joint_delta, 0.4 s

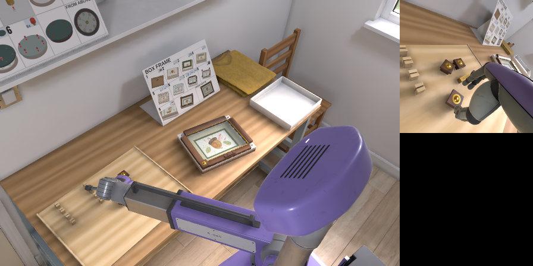R joints -30 79 147 -38 -76 89, 666 229 73, 0 -1 -100, 63 -78 0, 46, tips 15 17 122, 23 78 123, 6 78 123, -8 31 78, -19 32 70. Torso joints 697. Base. Camera -173 553 1390, 52 -44 -73, -60 -80 6

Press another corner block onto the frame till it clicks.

R501496500501505502501t500500500i500500500m500500500r500500500l500500500 B500500500
